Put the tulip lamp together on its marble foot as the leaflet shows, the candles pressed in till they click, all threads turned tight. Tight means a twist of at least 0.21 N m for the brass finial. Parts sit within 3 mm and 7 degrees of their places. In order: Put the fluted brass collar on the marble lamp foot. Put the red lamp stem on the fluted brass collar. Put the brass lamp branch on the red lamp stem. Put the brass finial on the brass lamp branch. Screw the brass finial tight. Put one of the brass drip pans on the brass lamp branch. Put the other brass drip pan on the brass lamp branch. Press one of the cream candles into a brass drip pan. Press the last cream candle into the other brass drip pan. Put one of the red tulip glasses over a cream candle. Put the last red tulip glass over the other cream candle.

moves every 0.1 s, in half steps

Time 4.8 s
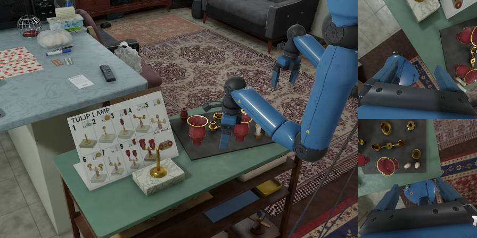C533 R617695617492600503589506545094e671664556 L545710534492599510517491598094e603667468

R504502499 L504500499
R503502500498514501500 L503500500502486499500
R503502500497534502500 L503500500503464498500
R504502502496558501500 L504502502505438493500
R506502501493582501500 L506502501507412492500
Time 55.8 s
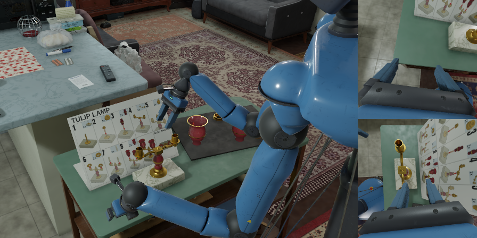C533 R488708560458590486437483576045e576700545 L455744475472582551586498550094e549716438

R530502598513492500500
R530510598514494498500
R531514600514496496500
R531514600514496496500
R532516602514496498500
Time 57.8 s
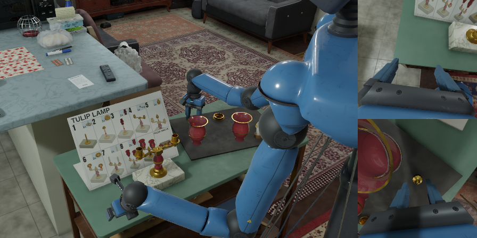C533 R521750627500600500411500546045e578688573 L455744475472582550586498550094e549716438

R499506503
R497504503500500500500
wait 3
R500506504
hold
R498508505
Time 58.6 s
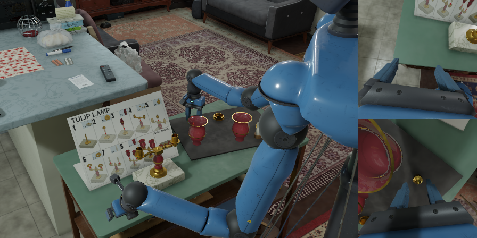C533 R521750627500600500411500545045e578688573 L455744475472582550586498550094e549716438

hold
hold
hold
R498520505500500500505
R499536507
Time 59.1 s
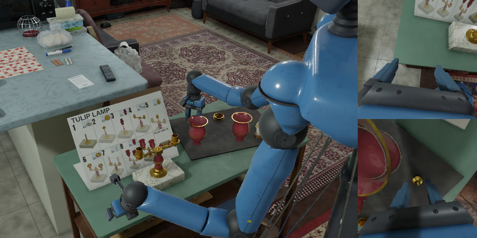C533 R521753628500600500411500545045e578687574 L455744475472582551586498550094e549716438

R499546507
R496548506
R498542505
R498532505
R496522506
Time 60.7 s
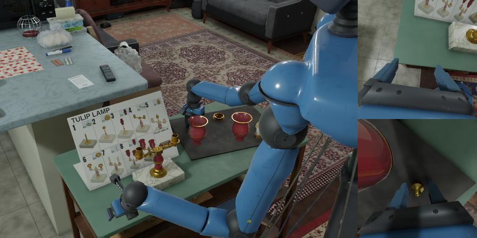C533 R521763628500600500411500545050e576684576 L455744475472582550586498550094e549716438

hold
R498506505500500500460
R498506505500500500460
R498506505500500500460
R495506504
R495506504500500500466
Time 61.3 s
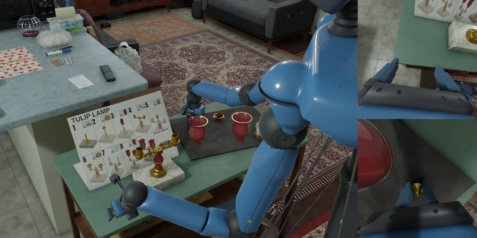C533 R521763628500600501411500545028e576684576 L455744475472582550586498550094e549716438

hold
R498500505
R497490503
R497484503
R497482503
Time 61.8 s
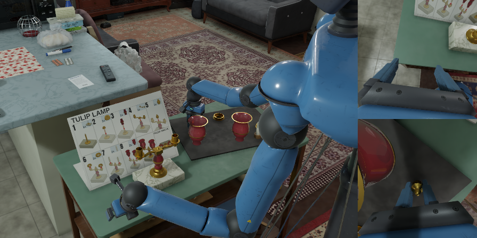C533 R521759628500600501411500545028e577686575 L455744475472582550586498550094e549716438

R500488504
R498498505
hold
hold
hold
R497500503 L501498502
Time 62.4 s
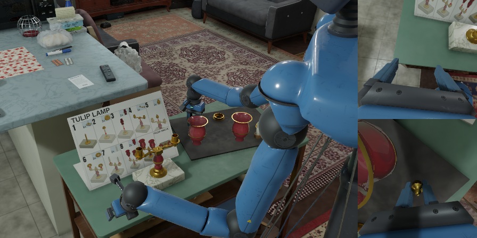C533 R521758628500600501411500545028e577686574 L455744475472582550586498550094e549716438

R497486503e497490488 L501484502e494482496
R497470503e497470488 L500468504e494464496
R497458503e497462488 L500456504e492454497
R499456503e499466487 L501454502e492456497
R500458504e499466487 L501456502e492456497
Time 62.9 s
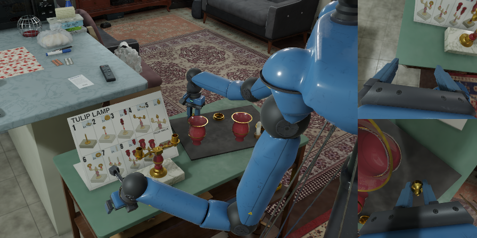C533 R520748628500600501411500545028e577678574 L455734475472582550586498550094e549707438

R500468504e497464488 L499466503e494456496
R497484503e495474489 L500482504e494468496
L500496504
hold
hold
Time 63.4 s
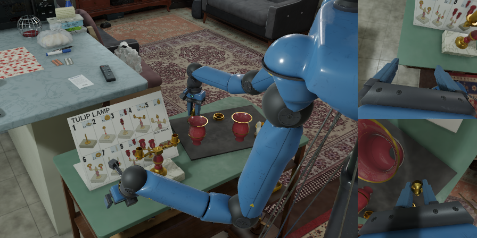C533 R521743628500600501411500545028e577671574 L455729475472582550586498550094e550700438

hold
hold
R496496502497492499500
R493490499497484499500
R487482495500476500500
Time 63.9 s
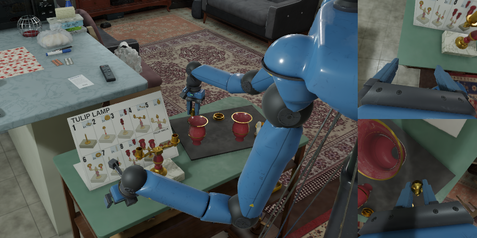C533 R520741627500600500407500538028e577671575 L455729475472582550586498550094e550700438

R487476491500470500500
R487474491500466500500
R487472491500464500500
R486472489499464498500
R485474487499464498500
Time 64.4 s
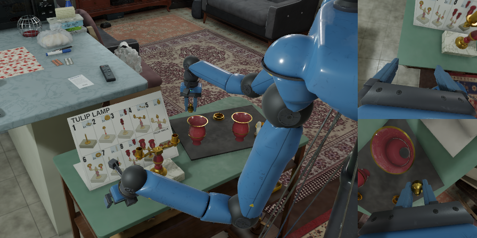C533 R516732623500600500400500505028e576672572 L455729475472582550586498550094e550700438

R482476484500466500500
R481478478498466501500
R479478470497464499500
R478478466500464500500
R473482462500464500500
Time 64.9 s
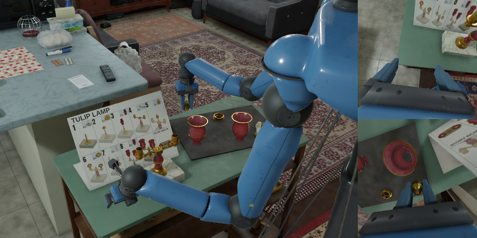C533 R511725615500600500404500472028e574674568 L455729475472582550586498550094e550700438

R473484455500464500500
R470484450500466500500
R469488446499466498500
R468490440499464498500
R465490435498464501500
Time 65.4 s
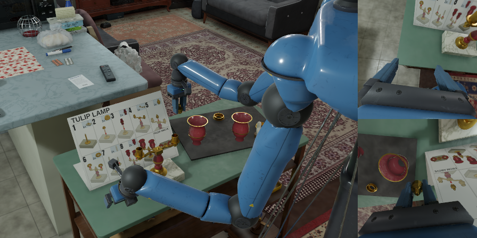C533 R503720599500600501419501441028e571675561 L455729475472582550586498550094e550700438

R463492429498466501500
R462494427500466500500
R464496426500464500500
R465494428500464500500
R466494432498466501500
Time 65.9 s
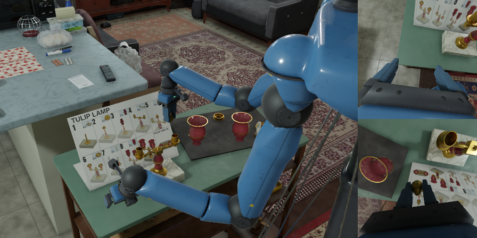C533 R492718578500600501444501417028e567676551 L455729475472582550586498550094e550700438

R470496435497466499500
R473498437499464498500
R476498443500464500500
R479498446500464500500
R481498449498464501500
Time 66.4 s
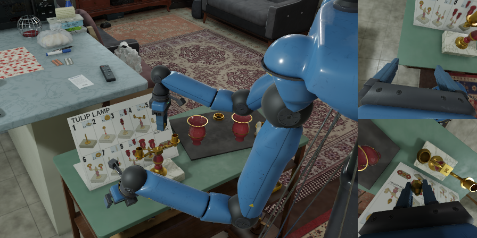C533 R486716561500600501475501403028e563675544 L455729475472582550586498550094e550700438

R485500454498466501500
R489502457500466500500
R492502460500466500500
R494502463500464500500
R496504469500464500500
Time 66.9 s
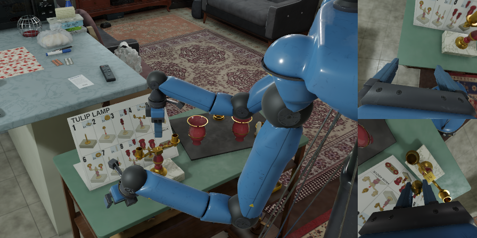C533 R483716549500600501509501400028e561675538 L455729475472582550586498550094e550700438

R497504470499466498500
R499504470499466498500
R499506470500466500500
R499514478500474500500
R499520487498482501500
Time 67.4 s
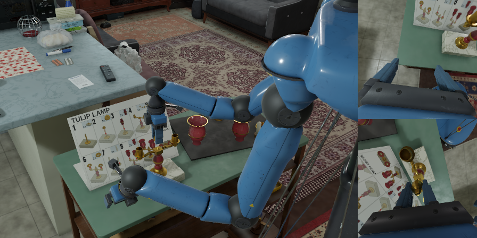C533 R482718541500600501537501407028e561676534 L455729475472582551586498550094e550700438

R499518494
R500510500500498500500
R500504504
R500504504
hold
hold
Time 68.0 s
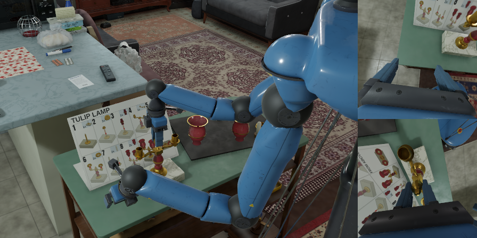C533 R482720541500600501539501408028e562676534 L455729475472582550586498550094e550700438

hold
hold
hold
R503500501
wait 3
R499510503
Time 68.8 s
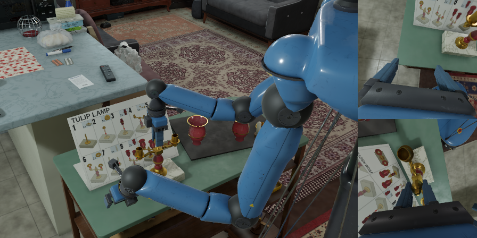C533 R483719541500600501539501408028e562676534 L455729475472582550586498550094e550700438

R501518502
R501518502
R499516503
R500516504
R502514504
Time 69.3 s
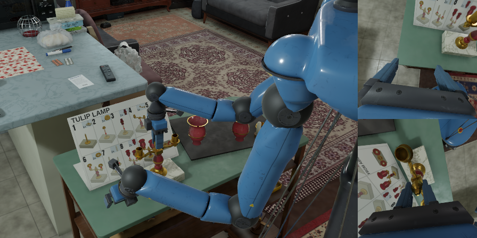C533 R482722541500600501539501408028e562677534 L455729475472582551586498550094e549700438

R502516504
hold
L497504503
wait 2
R500512504
R500508504
R499506503
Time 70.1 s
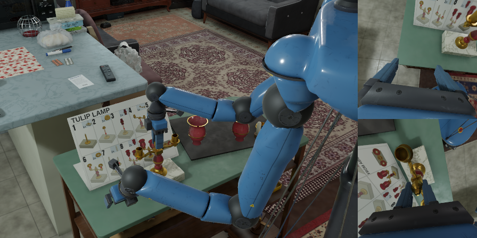C533 R482722541500600501539501408028e562677534 L455729475472582551586498550094e549701438

hold
R503506501
R504506505
hold
R503506507499500498500
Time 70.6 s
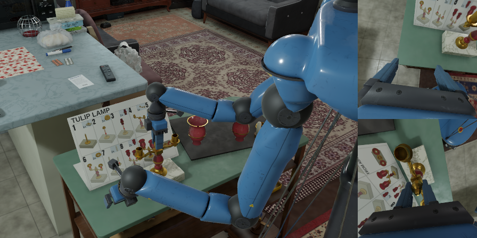C533 R482722540499600501539501408028e563677534 L455729475472582551586498550094e549700438

hold
R503506505
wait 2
R501506506
R499506507
R498504505
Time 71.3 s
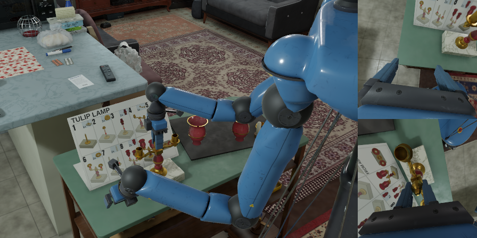C533 R482723540500600500539500408028e562677534 L455729475472582551586498550094e549700438

R499502503
R501502502
R504502500
R505502502
R507502506
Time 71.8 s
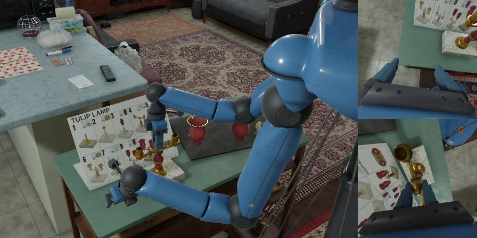C533 R482723540499600501539501408028e563677533 L455729475472582550586498550094e549700438

R506502508
R504502509
R502502510
R500504509
R501504506
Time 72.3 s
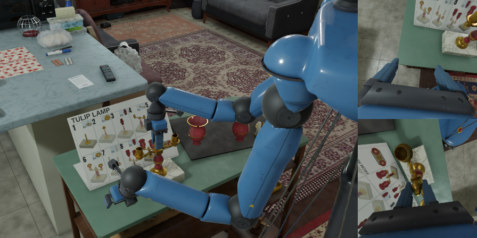C533 R482723540500600500539500408028e562677534 L455729475472582551586498550094e549700438

R503504505
hold
hold
R503504505
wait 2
R501504506
R500504509
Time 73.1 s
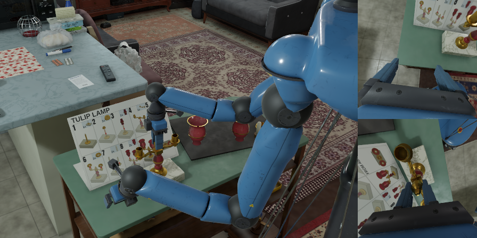C533 R482723540500600500539500408028e562677534 L455729475472582551586498550094e549700438

R497502508
R496502506
R497502503
R498502501
R502502499
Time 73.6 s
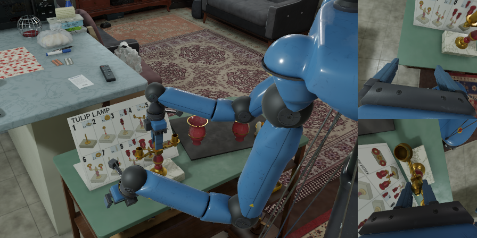C533 R482723540500600500539500408028e562676534 L455729475472582550586498550094e549700438

R504502500
R507502501
R508502503
R509504505
R510504507
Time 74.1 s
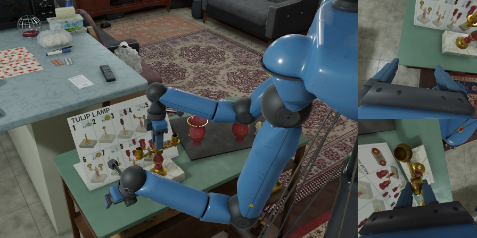C533 R482723540499600500539501408028e563678533 L455729475472582550586498550094e549700438

R509504509
R507504510
R503504512
R501504511
R500504509
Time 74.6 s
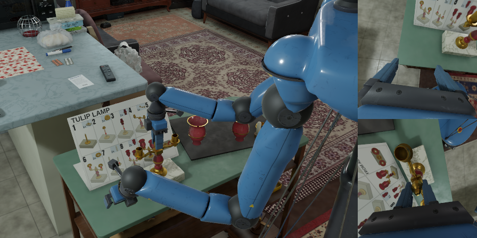C533 R482723540500600500539500408028e562677534 L455729475472582551586498550094e549700438

R499504507
R501504506
R503506505
hold
R503504505
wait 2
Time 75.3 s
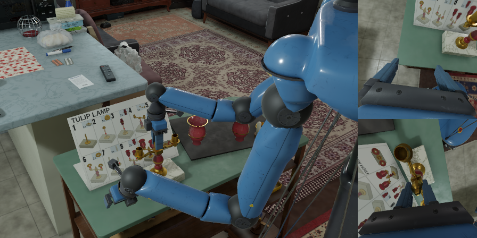C533 R482723540500600500539500408028e562677534 L455729475472582551586498550094e549700438

R503506505
R503510505
R503510505
hold
hold
R503506505500542500500
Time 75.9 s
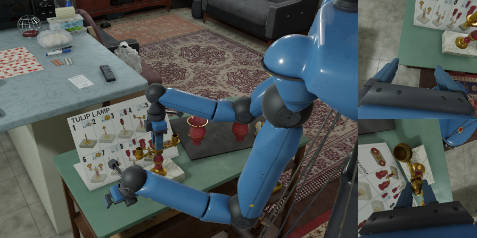C533 R482724540500600500539500408028e562677534 L455729475472582551586498550094e549700438

R503506505500584500500
R503506505499600498500
R504506505499602498500
R504506505500602500500
R504506505499602498500
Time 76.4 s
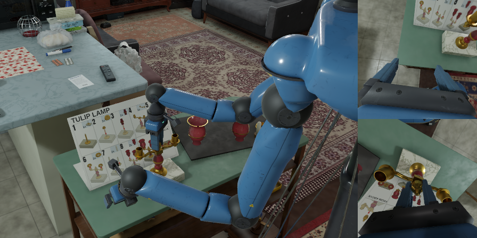C533 R482724540500600500454500411028e562677534 L455729475472582551586498550094e549700438

R504506505499602498500
R504506505500602500500
R503506503500602500500
R503506503499602498500
R502506504498602501500
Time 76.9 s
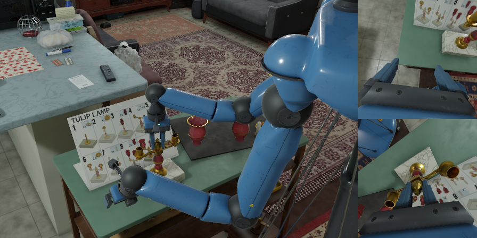C533 R482724540500600500401500487028e562677534 L455729475472582551586498550094e549700438

R502506504498602501500
R502506504500602500500
R502506504500600500500
R502506504500600500500
R502506504500600500500
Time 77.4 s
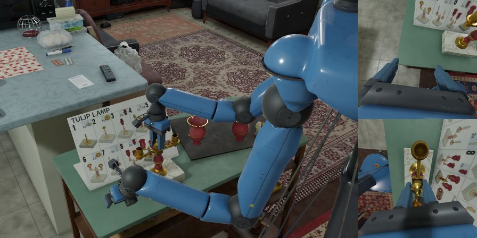C533 R483724540500600500433500574028e562677534 L455729475472582551586498550094e549700438

R502506504500600500500
R502506504500594500500
R500506504500558500500
R500506504500520500500
hold
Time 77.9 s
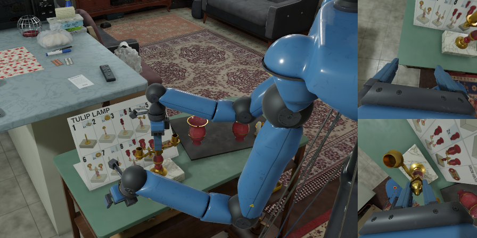C533 R483724540500600500491500600028e562677534 L455729475472582551586498550094e549700438

hold
R500506504500498500510
hold
hold
hold
hold
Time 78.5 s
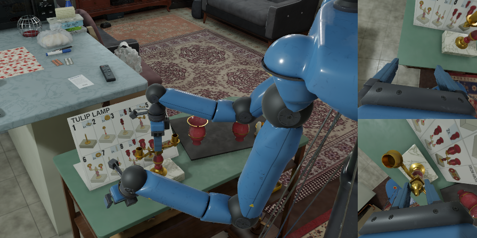C533 R483724541500600500491500600038e563677534 L455729475472582550586498550094e549701438

hold
R501502502500492500500
R501502502500454500500
R501502502500412500500
R500504504500394500500
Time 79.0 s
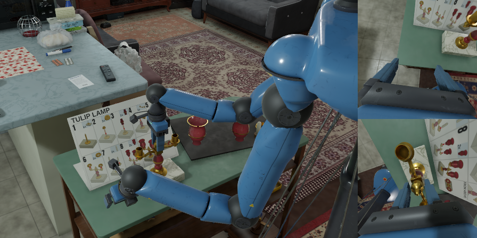C533 R483724540500600500448500585038e563677534 L455729475472582551586498550094e549700438

R500504504500392500500
R499502503499392498500
R501502502499390498500
R501502502500390500500
R501504502500392500500
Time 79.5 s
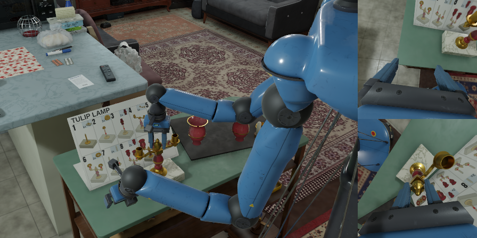C533 R483724540500600501400500498038e563677534 L455729475472582550586498550094e549700438

R499504503500392500500
R500502504499390498500
R500502504499390498500
R499504503500392500500
R499504503500392500500
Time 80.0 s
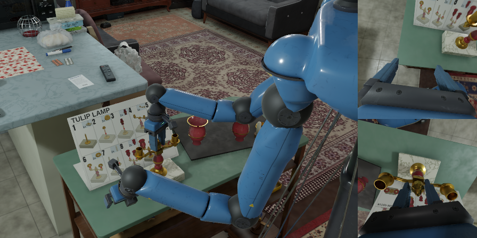C533 R483724541500600501451501413038e563677534 L455729475472582550586498550094e549700438

R501502502500390500500
R502502504499392498500
R502504504499392498500
R499502503500390500500
R499502503500390500500
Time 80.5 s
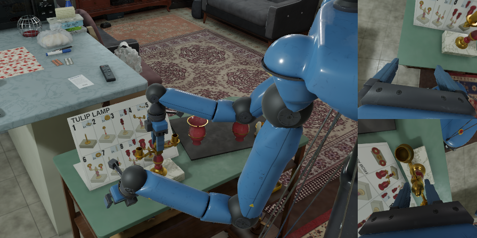C533 R483724541500600501551500414038e563677534 L455729475472582550586498550094e549700438

R499502503500392500500
R499504503500392500500
R501504502500390500500
R502504504500390500500
R500502504500392500500
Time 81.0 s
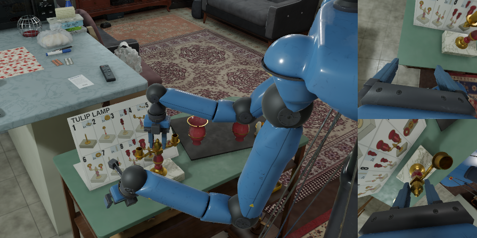C533 R483724541500600500600500500038e563677534 L455729475472582550586498550094e549700438

R499502503500392500500
R501502502500390500500
R501504502500390500500
R499504503500392500500
R499502503500398500500
